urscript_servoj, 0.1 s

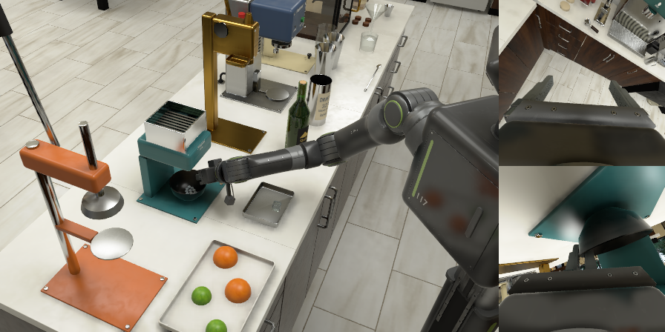R joints 4 39 82 -9 -64 90, 483 -637 952, 35 -70 -62, 94 25 24, 9. L joints 18 117 93 -94 80 74, 458 626 1476, 47 48 -74, 86 -45 25, 110. Torso joints 881. Camera 770 474 1972, -29 -71 -65, -94 35 3
servoj([0.0618, 0.6883, 1.4263, -0.1534, -1.1198, 1.5719]) # right
rq_move(235) # right
servoj([0.3178, 2.0388, 1.6276, -1.6488, 1.3890, 1.2887]) # left
rq_move(0) # left
set_torso([0.881])

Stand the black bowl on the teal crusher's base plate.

rq_move(145) # right
